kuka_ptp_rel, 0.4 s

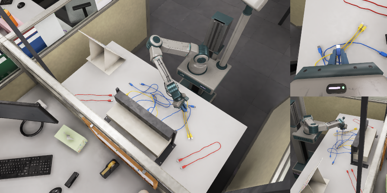R joints 56 69 85 125 -54 46 -40, 455 140 88, -4 55 -83, 100 7 0, 13. Torso joints 498. Base. Camera 1088 348 1431, -35 -33 -88, -63 77 -4

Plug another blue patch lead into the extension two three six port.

PTP_REL {A1 10.23, A2 -6.29, A3 2.63, A4 3.75, A5 1.59, A6 -6.63, A7 9.83}
GRIP(0.0)
